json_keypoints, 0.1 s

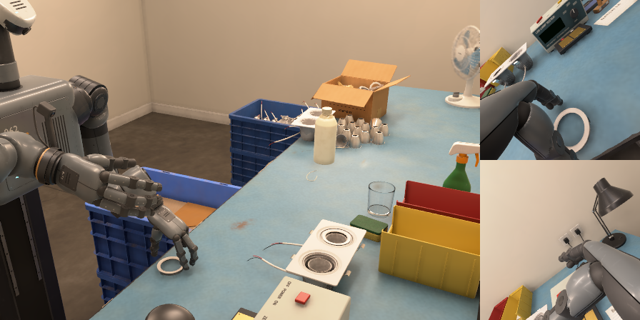R 548 -122 403, 47 83 -31, 85 -51 -9, 96, tips 17 -13 122, 29 106 124, 6 107 125, -18 107 121. L 404 121 29, 0 1 -100, -100 -4 0, 93, tips 17 9 123, 28 -98 126, 6 -103 125, -13 -40 67. Camera 1068 -691 770, -44 80 -41, 88 48 -2
{"right": {"points": [492.4, -221.1, 440.2, 498.7, -91.8, 408.4, 597.7, -151.3, 397.7], "thumb": [16.8, -12.7, 121.9], "index": [29.1, 105.9, 123.5], "middle": [5.6, 107.0, 124.6], "ring": [-18.0, 106.8, 121.1]}, "left": {"points": [403.2, 120.0, 149.3, 347.1, 118.6, 29.1, 460.1, 123.0, 29.5], "thumb": [16.9, 9.2, 122.9], "index": [28.2, -97.9, 126.0], "middle": [5.6, -102.9, 124.6], "ring": [-13.1, -40.5, 67.1]}}

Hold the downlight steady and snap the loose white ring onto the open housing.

{"left": {"points": [402.0, 120.3, 144.2, 345.9, 119.0, 24.0, 458.8, 123.4, 24.4], "thumb": [16.9, 9.2, 122.6], "index": [28.9, -101.5, 124.7], "middle": [5.6, -102.5, 124.1], "ring": [-13.1, -40.5, 67.2]}}
